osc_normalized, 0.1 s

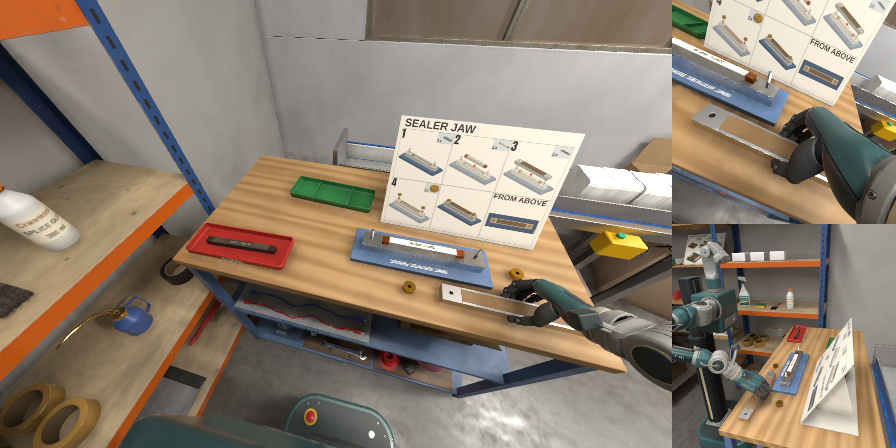R 399 -328 19, 6 31 -95, 100 -3 6, 34, tips 15 24 124, 20 73 125, 4 73 125, -13 73 122, -28 73 109. Base. Camera 128 11 519, 65 14 -75, 21 -98 0

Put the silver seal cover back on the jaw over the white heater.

[0.002, -0.002, 0.032, 0.000, 0.000, 0.000, 0.59, 0.000, 0.000, 0.000, 0.000, 0.000, 0.000, 0.000, 0.000, 0.000, 0.000, 0.000, 0.000, 0.000, 0.000, 0.000, 0.000, 0.000, 0.000]
